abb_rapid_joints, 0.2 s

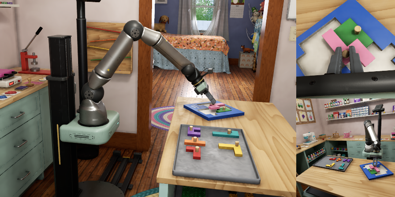R joints 0 28 24 104 -69 24 77, 663 155 60, 66 -1 -75, -2 -100 0, 13. Torso joints 336. Base. Camera 564 -1468 524, -15 95 -28, 99 16 3
MoveAbsJ [0.2,27.9,23.7,103.8,-69.0,24.1,76.7], vmax, fine, tool0;
g_MoveTo 12.7;
Set_torso [335.8];
Set_base [0.0,0.0,0.0];

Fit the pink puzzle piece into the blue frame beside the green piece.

MoveAbsJ [-0.4,28.2,22.9,104.1,-70.2,23.6,78.1], vmax, fine, tool0;
g_MoveTo 0.3;
Set_base [0.0,0.2,0.0];
